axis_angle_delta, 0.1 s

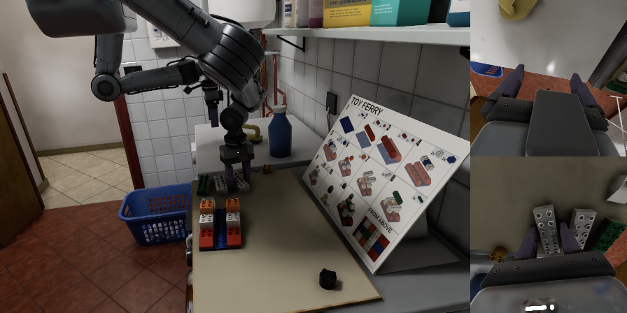R 327 -64 28, -1 1 -100, -97 -23 0, 45. L 294 260 137, 0 0 -100, 0 -100 0, 94. Base. Camera 205 -878 474, 13 91 -40, 98 -17 -7

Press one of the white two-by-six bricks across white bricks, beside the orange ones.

right position: 0.0 0.0 0.0; rotation: 0.59 -0.31 -0.74 0.1; gripper: 0.5
left position: 0.0 0.0 0.0
base: 0.0 0.0 0.0
